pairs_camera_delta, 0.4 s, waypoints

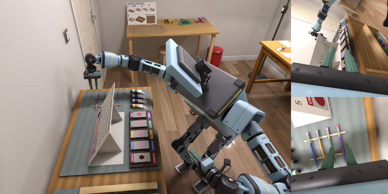R -369 -67 1396, 3 92 39, -100 5 -4, 26. L 219 268 907, -42 -39 82, 23 83 51, 28. Base. Camera 972, -1 -78 -63

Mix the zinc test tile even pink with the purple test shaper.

done
